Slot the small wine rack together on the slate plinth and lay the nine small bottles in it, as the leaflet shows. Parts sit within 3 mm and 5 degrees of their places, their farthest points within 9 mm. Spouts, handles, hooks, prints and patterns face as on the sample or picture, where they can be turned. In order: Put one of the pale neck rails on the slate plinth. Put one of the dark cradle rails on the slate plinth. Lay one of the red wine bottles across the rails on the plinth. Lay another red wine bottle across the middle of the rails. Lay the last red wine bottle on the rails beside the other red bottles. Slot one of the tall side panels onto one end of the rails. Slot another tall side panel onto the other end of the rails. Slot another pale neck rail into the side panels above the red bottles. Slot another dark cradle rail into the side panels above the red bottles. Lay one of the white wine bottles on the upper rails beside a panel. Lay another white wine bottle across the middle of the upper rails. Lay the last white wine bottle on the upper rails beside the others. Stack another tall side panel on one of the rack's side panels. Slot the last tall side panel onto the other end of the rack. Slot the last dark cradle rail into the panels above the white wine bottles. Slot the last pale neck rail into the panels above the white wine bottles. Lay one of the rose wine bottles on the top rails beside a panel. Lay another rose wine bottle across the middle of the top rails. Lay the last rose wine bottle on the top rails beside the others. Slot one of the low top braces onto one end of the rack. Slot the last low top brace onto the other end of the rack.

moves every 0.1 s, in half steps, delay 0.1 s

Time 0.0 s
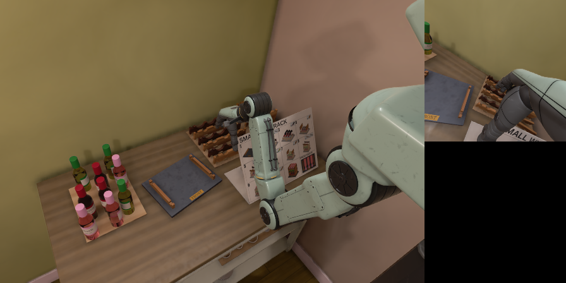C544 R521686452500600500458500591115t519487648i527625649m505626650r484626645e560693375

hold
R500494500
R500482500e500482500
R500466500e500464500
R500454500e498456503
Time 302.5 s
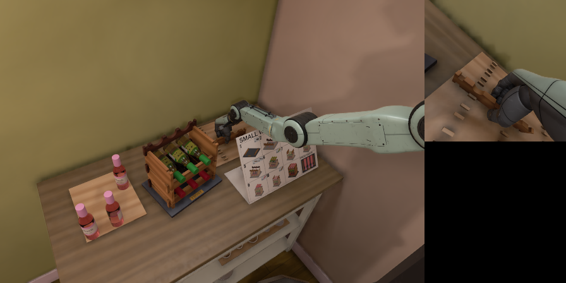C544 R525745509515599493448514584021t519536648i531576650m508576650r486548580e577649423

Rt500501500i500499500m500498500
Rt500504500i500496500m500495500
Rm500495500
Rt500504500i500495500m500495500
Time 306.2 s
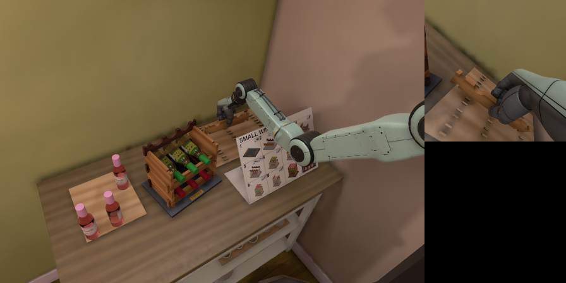C544 R525712505512599495446511583006t519544648i532568650m509569650r486551568e583661413

R492406456500496503500
R486410448500496503500
R479418438499496501500
R470432428500494500500
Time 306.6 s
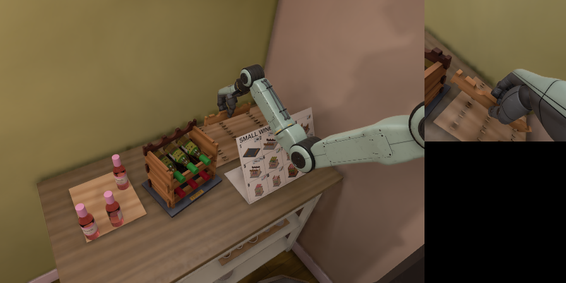C544 R523691495509600496443508582006t519544648i532568650m509569650r486551568e583664409

R459448419501494499500
R451464412501496499500
R448476409501496499500
R447484408501494499500
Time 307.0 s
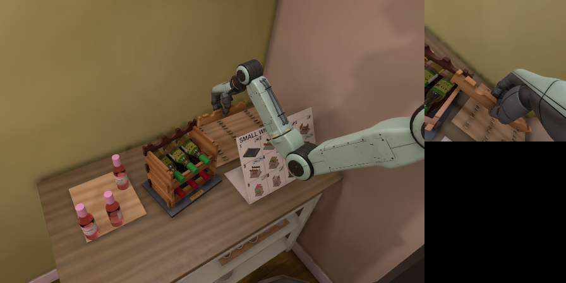C544 R515679477509600498440507580006t519544648i532568650m509569650r486551568e579666402

R447488408504494499500
R447492408504494499500
R447496408503494497500
R445500409503496497500
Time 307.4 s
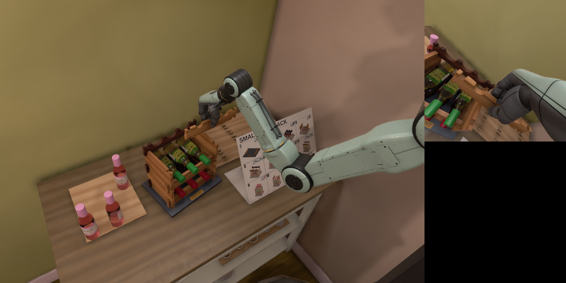C544 R503676457510600502437504578006t519544648i532568650m509569650r486551568e575668392

R447502411504496499500
R453508418504494499500
R461516433504494499500
R474526456
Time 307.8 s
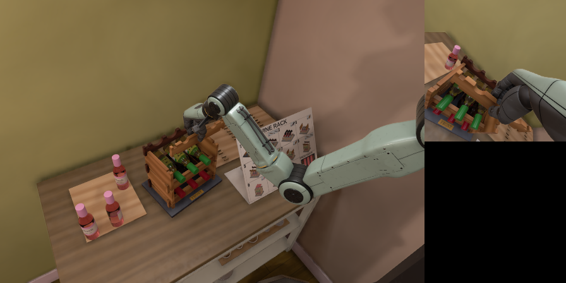C544 R492677438511599507434502575006t519544648i532568650m509569650r486551568e571669382

R487532477500498500500
R495532491t504523491m498487494
R500526500
R501514501
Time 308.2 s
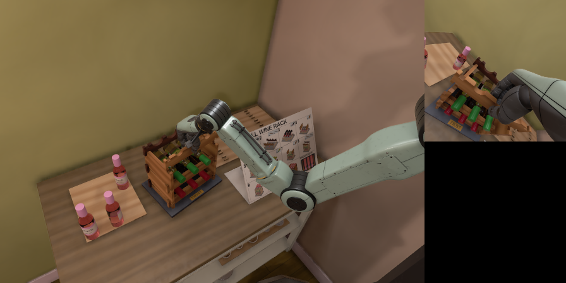C544 R488684431512599508433502574006t519544648i532568650m509569650r486551568e572671378

hold
R500500500
hold
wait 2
R501504499501498501500
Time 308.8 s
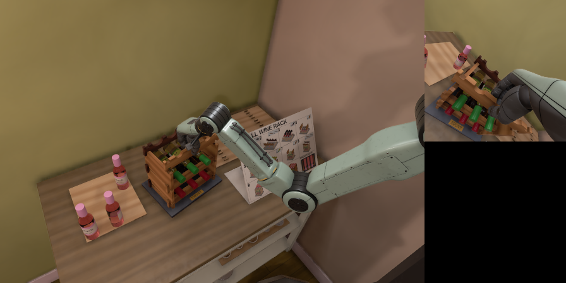C544 R488686431511599508433502574006t520544648i532569650m508569650r486551568e573671378

R502508496
R502510496
R500508500
R500508500
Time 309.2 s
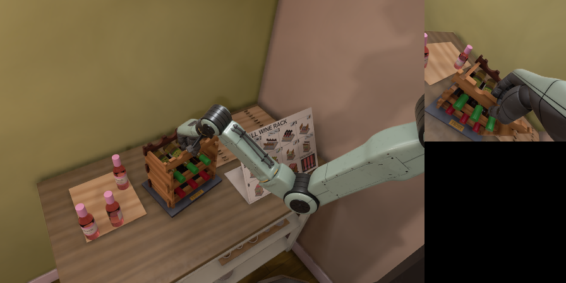C544 R488687431511599508432501574006t520544648i532569650m508569650r486551568e574672377

R500510500
R500508500
hold
hold
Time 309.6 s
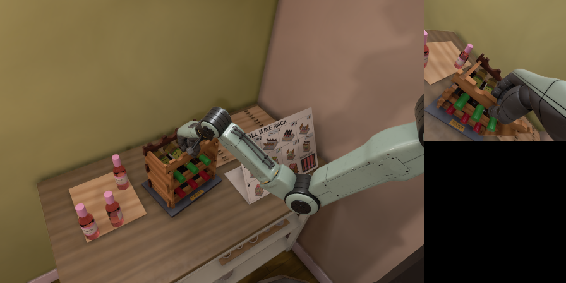C544 R488689431511599508432501574006t520544648i532569650m508569650r486551568e575673377

R500500500
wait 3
R500500500
R501502501
R501506501
R503508500
R500508500
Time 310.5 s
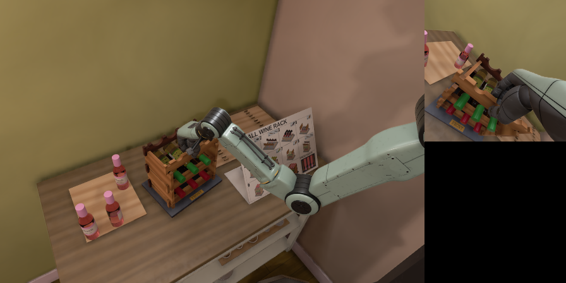C544 R488690431511599508432501574006t520544648i532569650m508569650r486551568e575673376

R500506500
R500508500
R501506501
R500504500
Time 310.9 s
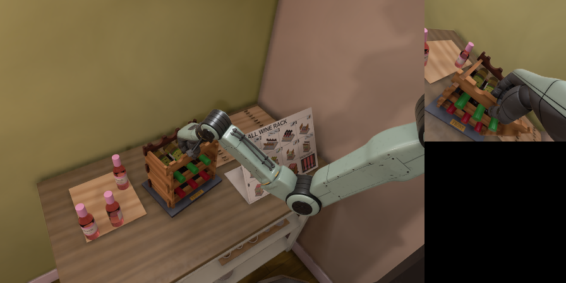C544 R488692431511599508432501574006t520544648i532569650m508569650r486551568e576673376

R500504497
R501506499
R500504500t503523491i496487495m500488494
R500504500
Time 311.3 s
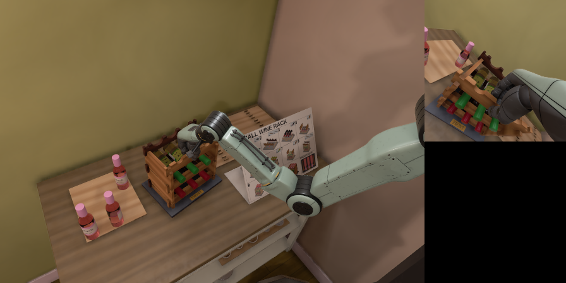C544 R488693431511599508432501574006t520544648i532569650m508569650r486551568e576674376

hold
hold
R499502499
Rt503517494i499490497m499491496
R499502499t501506498i500497499m500497499
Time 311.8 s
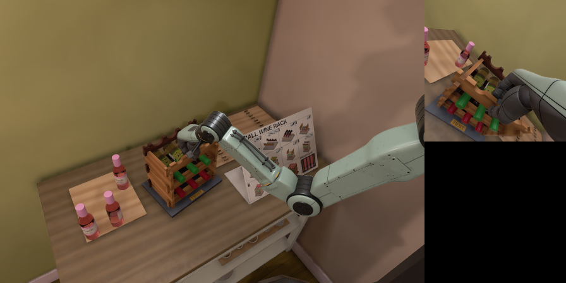C544 R488693431510599509432501574006t519544648i530569650m509569650r486551568e576674376

R499500499t500499500i500501500m500501500
hold
Ri499501500m500501500
Rt501500500
Rt501497500i500503500m500503500
Rt501494500i500506500m500506500r500499503
Ri501506500r500498507
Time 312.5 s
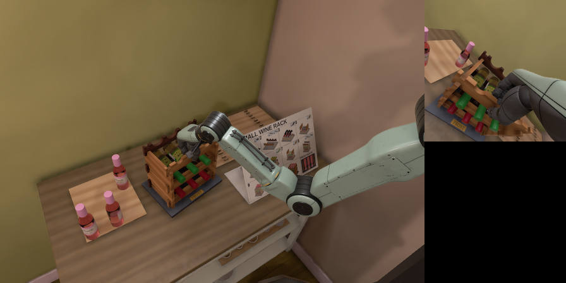C544 R488693431511599508432501574013t519540648i529572650m509573650r486551568e576673376

Ri501503500r500497508
R500496500m499500500r500498508
R500482500
R500466500t500498501i500502500m500502500r500500503
